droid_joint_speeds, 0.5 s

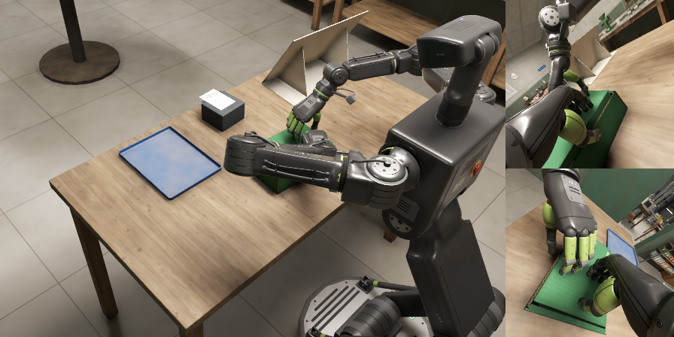R joints 80 39 -90 101 94 -50 -23, 459 -48 902, 2 0 -100, 18 98 0, 45, tips 15 17 124, 21 77 125, 4 77 125, -13 77 122, -28 79 109. L joints 90 33 -123 133 -2 -53 99, 379 -14 896, 27 -27 -92, -66 64 -38, 45, tips 14 -17 125, 21 -77 126, 4 -77 125, -13 -77 122, -28 -79 109. Torso joints 412. Base. Camera -275 984 1921, 49 -53 -69, -70 -71 5

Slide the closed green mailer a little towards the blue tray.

[-0.03, -0.01, -0.01, -0.01, -0.02, 0.02, -0.01, 0.53, -0.002, 0.000, 0.000, 0.000, 0.000, 0.002, 0.000, 0.000, 0.000, 0.000, 0.000, 0.000, 0.000, 0.000, 0.000, 0.13, -0.16, -0.02, -0.06, 0.52, -0.05, -0.08, 0.54, 0.000, 0.000, 0.000, 0.000, 0.000, 0.000, 0.000, 0.000, 0.000, 0.000, 0.000, 0.000, 0.000, 0.000, 0.000, 0.000, 0.000, 0.000, 0.000]
